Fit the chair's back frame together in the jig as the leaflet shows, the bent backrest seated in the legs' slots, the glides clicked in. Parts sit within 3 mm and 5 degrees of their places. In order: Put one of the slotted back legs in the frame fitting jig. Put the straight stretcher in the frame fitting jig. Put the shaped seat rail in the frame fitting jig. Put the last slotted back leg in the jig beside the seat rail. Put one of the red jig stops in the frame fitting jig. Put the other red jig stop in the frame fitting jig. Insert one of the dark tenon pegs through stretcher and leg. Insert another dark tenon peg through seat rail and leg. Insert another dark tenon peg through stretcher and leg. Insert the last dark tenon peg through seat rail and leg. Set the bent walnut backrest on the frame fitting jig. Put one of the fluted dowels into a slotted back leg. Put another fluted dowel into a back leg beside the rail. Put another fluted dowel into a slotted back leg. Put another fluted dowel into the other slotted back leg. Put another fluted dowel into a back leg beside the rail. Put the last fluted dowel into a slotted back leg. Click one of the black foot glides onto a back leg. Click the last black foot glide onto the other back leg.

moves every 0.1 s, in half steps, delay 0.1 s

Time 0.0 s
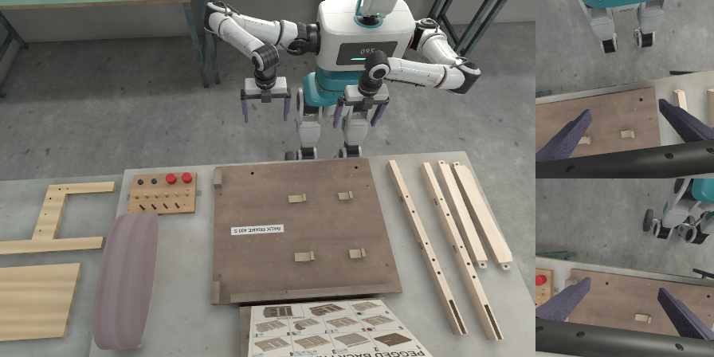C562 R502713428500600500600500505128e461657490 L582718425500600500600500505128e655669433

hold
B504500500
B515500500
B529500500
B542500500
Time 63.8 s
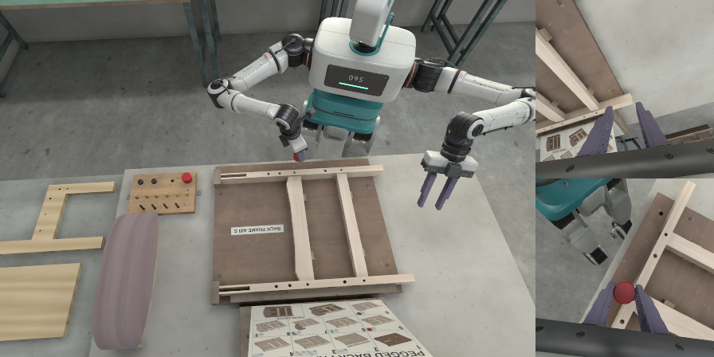C562 R540745411524596513548500412038e467702442 L630716344491587451598500482043e703671407

R585514511500452500500
R585514511500454500500
R585514511498452498500e569486438
R585516511498452498500e576482442
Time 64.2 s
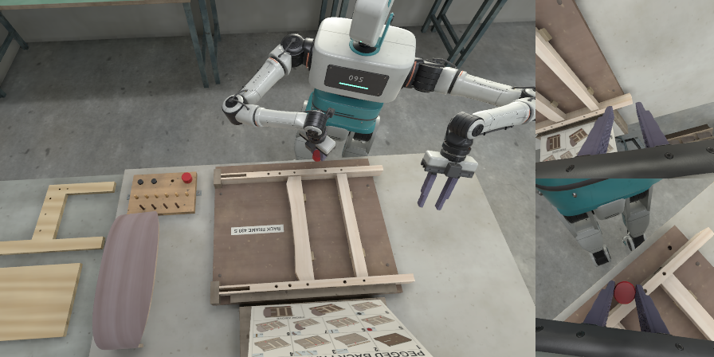C562 R558748413517596521576501435038e482703427 L630716344491587451598500482043e703671407

R586518509500454500500e584494447
R584520509500452500500
R584520509498452498500
R584524509498454498500
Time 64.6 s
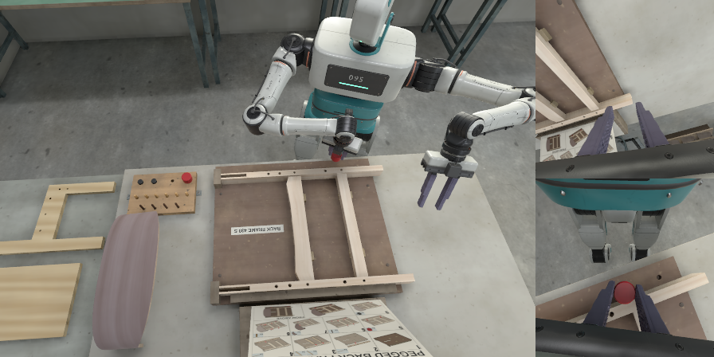C562 R575752415509596526593501463038e497702418 L630717344491587451598500482043e703671407

R580528509500456498500
R574530508500458498500
R556528505498468500500
R536524503498480500500
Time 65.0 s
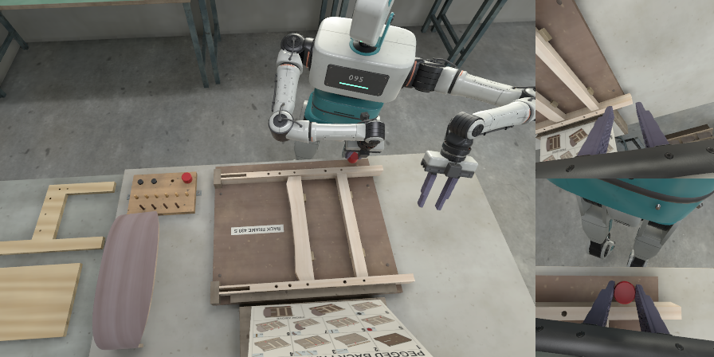C562 R592758417501596528600500497038e518703412 L630717344491587451598500482043e703671407

R516514500
R504504501500498498500
hold
R500500500
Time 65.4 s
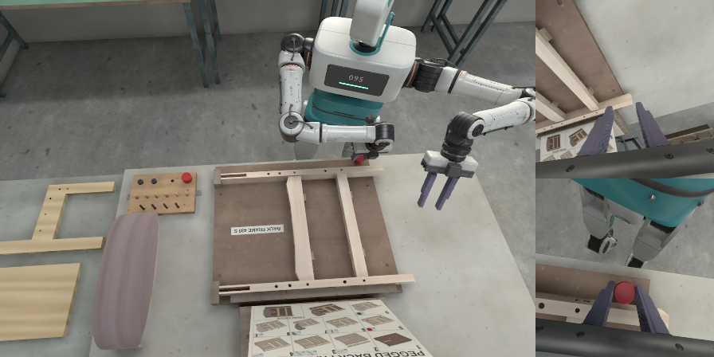C562 R597762418498596527600500506038e524704412 L630716344491587451598500482043e703671407

R500502498
R499508490
R500516482
R500520486
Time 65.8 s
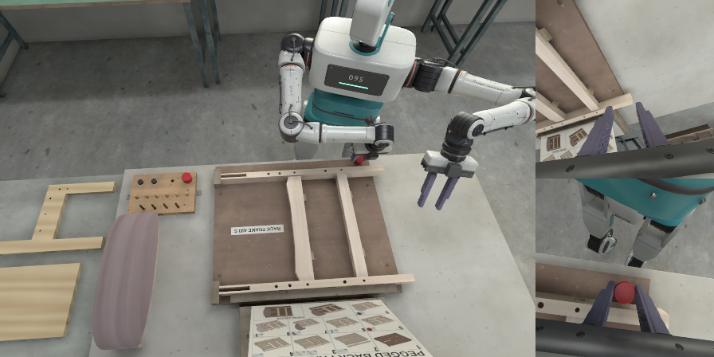C562 R597762417499596528600500506038e524704412 L630716344491587451598500482043e703671407

R501520494
R500518498498500502500
R500516498
R500516500
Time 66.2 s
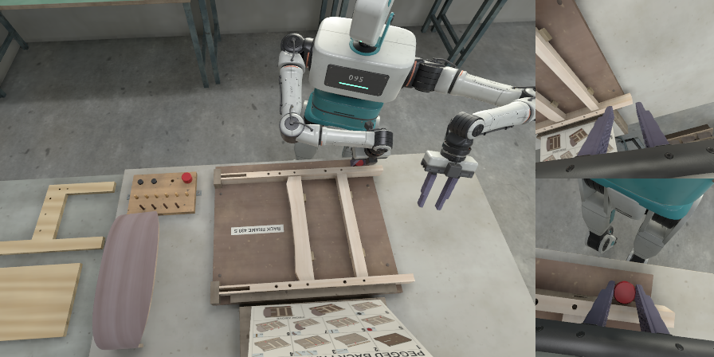C562 R597767415498596527600500506038e525706413 L630716344491587451598500482043e703671407

R500514500
hold
hold
hold
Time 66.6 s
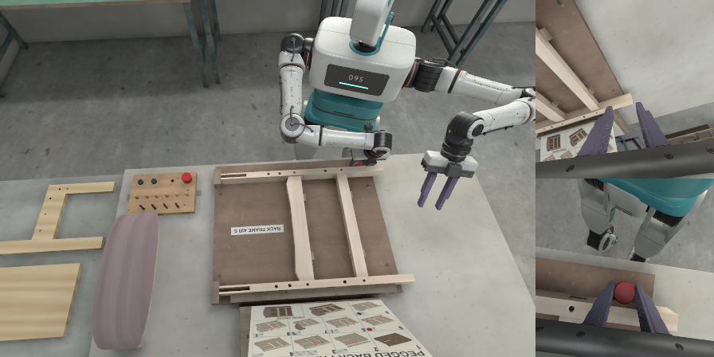C562 R597769415498596527600500506038e525707413 L630716344491587451598500482043e703671407

R500504500500500500516
hold
hold
hold
R500486500
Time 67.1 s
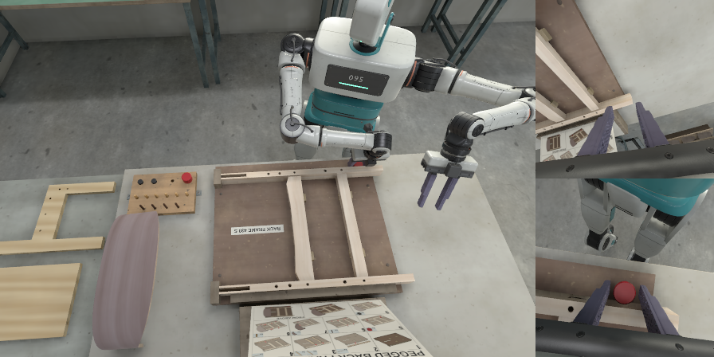C562 R597770415498596527600500506054e525707413 L630717344491587451598500482043e703671407

R500464500
R498446500
R492436499500502500500e491446489
R464446497500512502500e461450493
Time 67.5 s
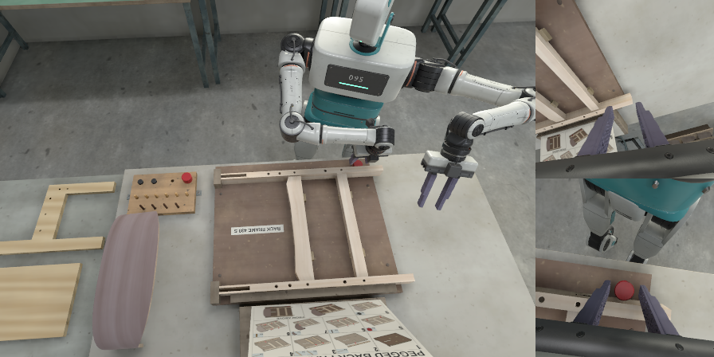C562 R597761415498596527600500506054e525704412 L630717344491587451598500482043e703671407

R422468492497526504500
R394484490497536504500
R382492490497540506500
R380496490497542506500
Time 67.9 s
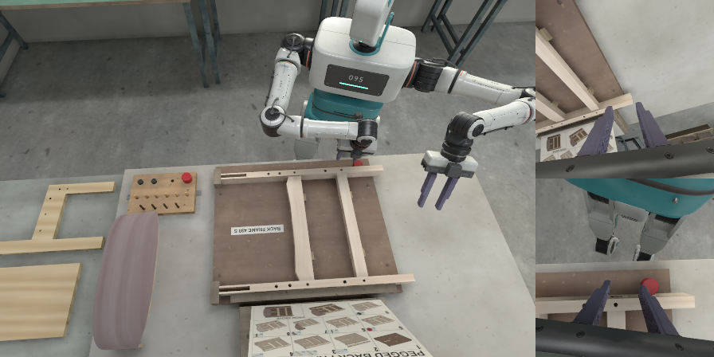C562 R576754413502597524598503481054e502696415 L630716344491587451598500482043e703671407

R381496488497542506500
R379498488499542506500
R379498488499540508500
R381500488497540508500
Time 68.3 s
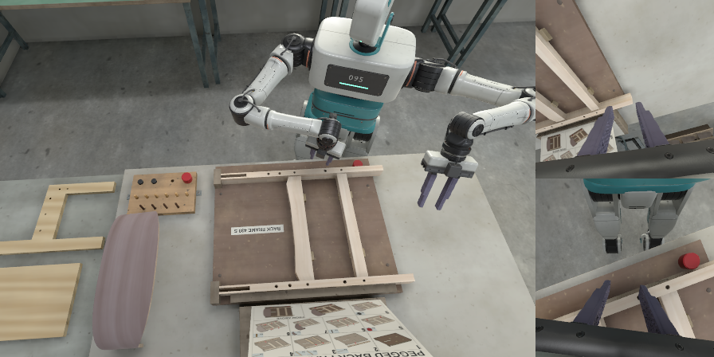C562 R552754411505597522589505454054e483696424 L630716344491587451598500482043e703671407

R381500488497540508500
R379500488497540506500
R379500488497540506500
R379502488497542508500
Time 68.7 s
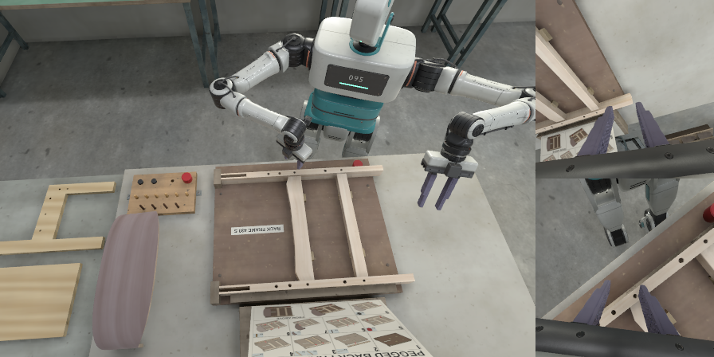C562 R526753408507598517570507429054e465694442 L630717344491587451598500482043e703671407

R381502488497542508500
R381502488497540508500
R379502488495540507500
R379504488495540507500e478484560
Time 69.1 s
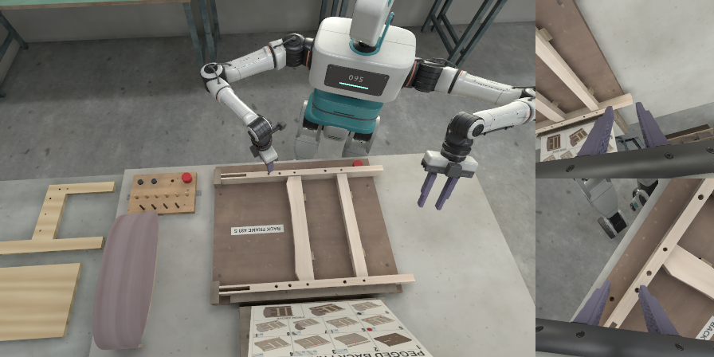C562 R499754406507599512544508411054e456693459 L630716344491587451598500482043e703671407

R379504488497540506500e486490547
R379504486497540506500e489492541
R379506488497540508500e492494533
R379506488495542507500
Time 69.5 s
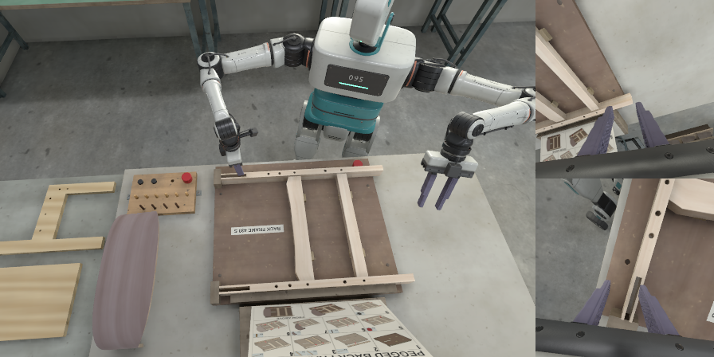C562 R472755403507599508514507401054e452691470 L630717344491587451598500482043e703671407

R379506488495542507500
R379508488497540508500
R379510486497540508500
R383514487495538507500
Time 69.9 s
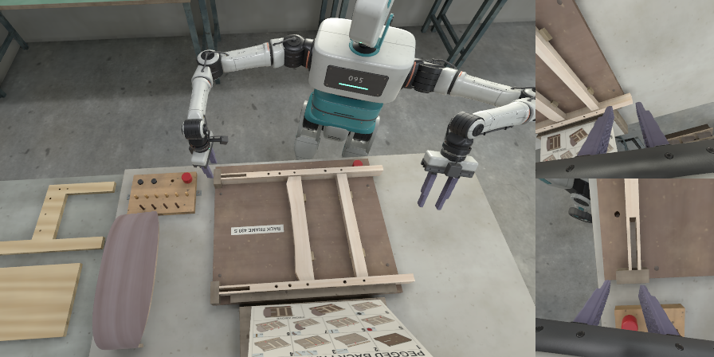C562 R446756401504600504482504402054e451691473 L630716344491587451598500482043e703671407

R391516488495536507500
R411518490497530506500
R439520492497520504500
R467516494497512504500
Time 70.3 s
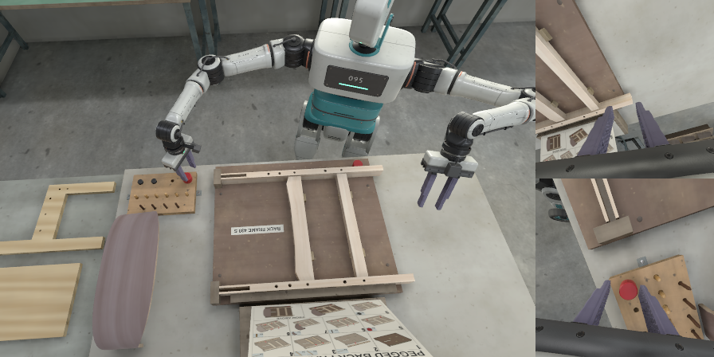C562 R424760399502600501458501409054e452692468 L630716344491587451598500482043e703671407

R488508496
hold
hold
hold
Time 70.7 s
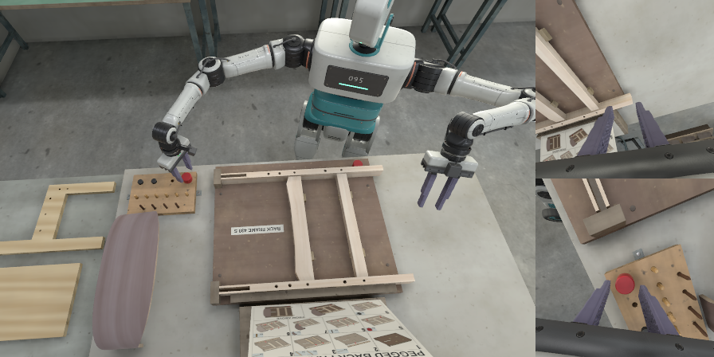C562 R421761398500600500455500411054e453692466 L630716344491587451598500482043e703671407

hold
hold
R500500498
hold
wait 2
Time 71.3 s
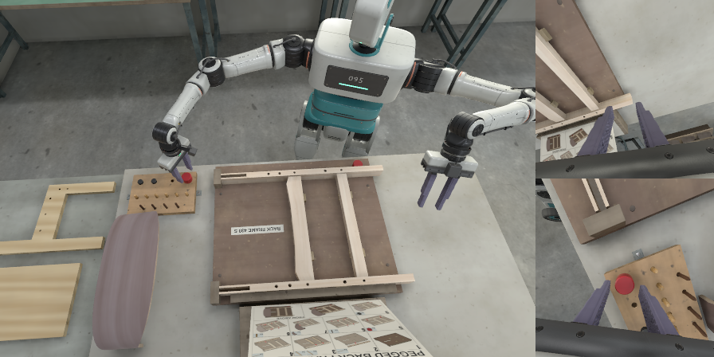C562 R421761398500600500455500411054e453692466 L630716344491587451598500482043e703671407

R502518498
R502536498
R500540500502498500500
R500530500
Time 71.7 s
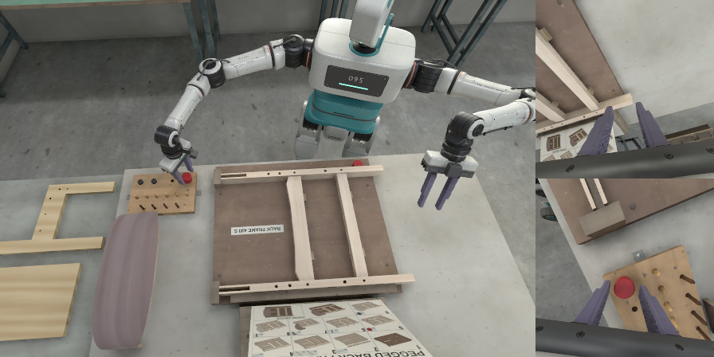C562 R421766398500600500455500410054e453694466 L630716344491587451598500482043e703671407

hold
R500504502
hold
R500500500500502500460
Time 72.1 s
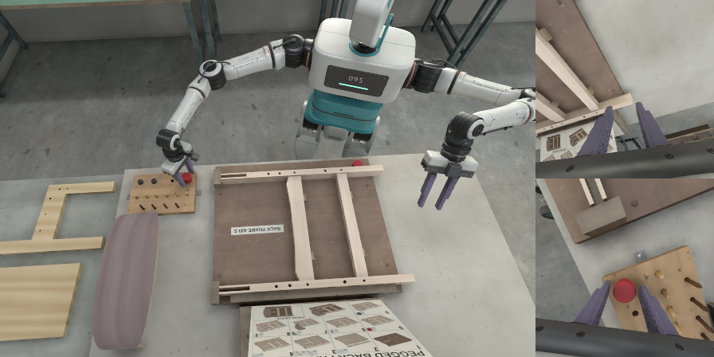C562 R421769398500600500456500410054e454695465 L630716344491587451598500482043e703671407

R500500500500502500460
R500500500500500500460
R500500500500500500460
hold
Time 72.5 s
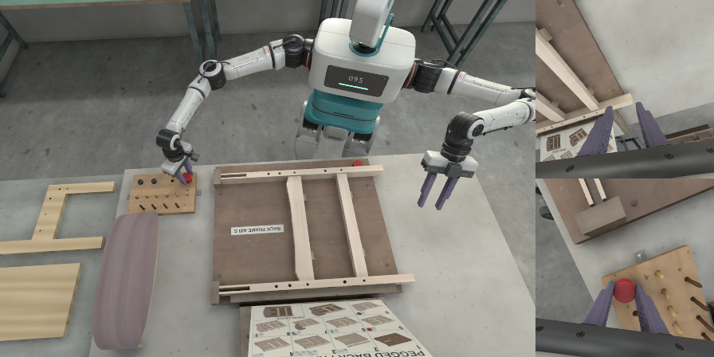C562 R421769398500600500455500411038e454695465 L630716344491587451598500482043e703671407

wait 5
R500480500
R500456500
R508434501500504500500
R522422503500508500500
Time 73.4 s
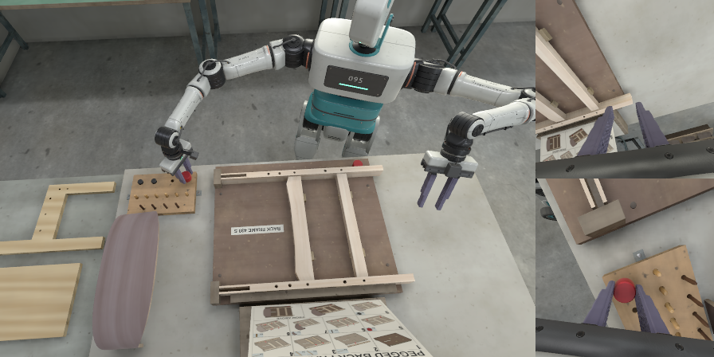C562 R421765398500600500455500411038e453694466 L630716344491587451598500482043e703671407

R541422507500518500500
R561432512500528500500
R573448514500532498500e492480529
R577462512500534498500
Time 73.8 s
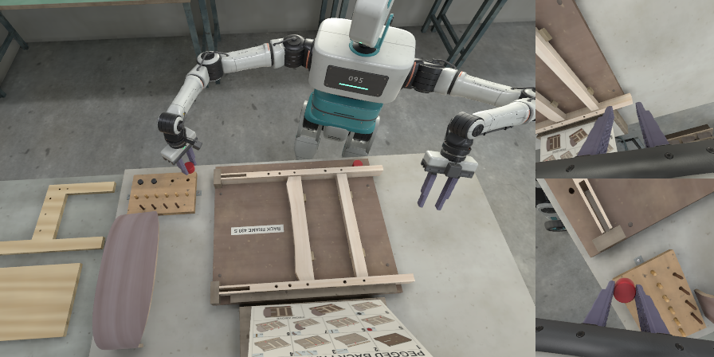C562 R430749399499600500444499417038e452689471 L630716344491587451598500482043e703671407

R577476512500536498500
R577484512500536498500
R577490512500534498500
R577496514500534498500
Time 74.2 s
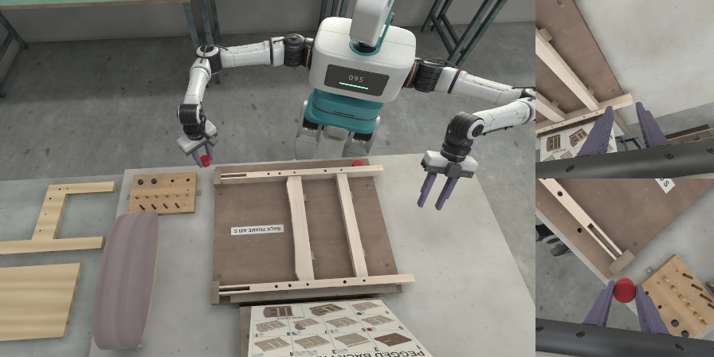C562 R447742402499600499424499435038e451687477 L630717344491587451598500482043e703671407

R577502514500536498500
R577508512500536498500
R577514512500536498500
R577520512500534498500
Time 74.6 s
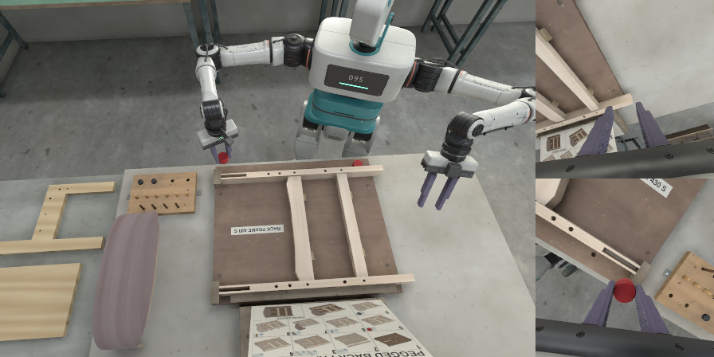C562 R466743405499600500408499460038e450688478 L630716344491587451598500482043e703671407

R577532512500534498500
R573544512500534498500
R561558510500530498500
R547566508500522498500
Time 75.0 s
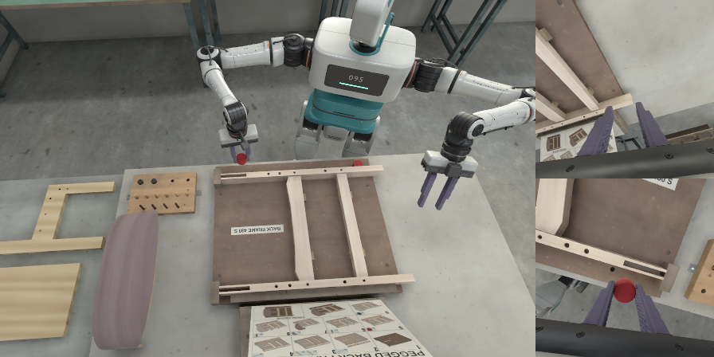C562 R482751408500600500401500485038e451691476 L630716344491587451598500482043e703671407

R529556506500514498500e501508496
R514540502
R504518499498502500500
hold
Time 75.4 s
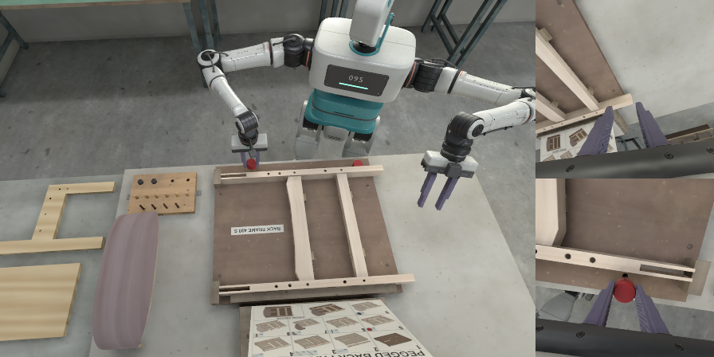C562 R487761409500600500400500493038e451692475 L630717344491587451598500482043e703671407

R500500500
hold
hold
R499508492
R500516484
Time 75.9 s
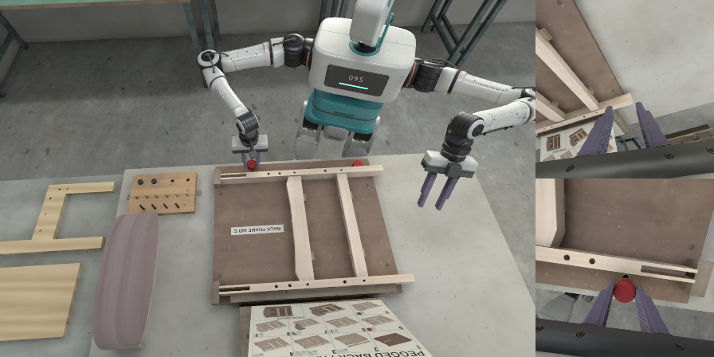C562 R488762409500600499400500494038e451692475 L630716344491587451598500482043e703671407

R500520486
R501518492
R501518496
R500518500
